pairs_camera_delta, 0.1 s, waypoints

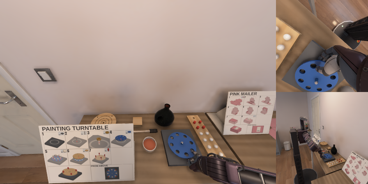R 297 342 519, 4 -13 99, -2 99 14, 17, tips 14 26 104, 21 57 105, 8 53 104, -9 35 48, -19 35 43. Base. Camera 643, 0 -78 -62

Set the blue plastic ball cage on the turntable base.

position x=+0 y=+1 z=+0 rotation rx=+0.0 ry=+0.0 rz=+0.0 grip=+20 thumb thumb_x=-1 thumb_y=-10 thumb_z=+1 index index_x=-1 index_y=+5 index_z=+0 middle middle_x=-4 middle_y=+18 middle_z=+0 ring ring_x=+0 ring_y=+0 ring_z=+4 little little_x=+0 little_y=-1 little_z=+3 | base forward=+0 left=+0 turn_left=+0.0
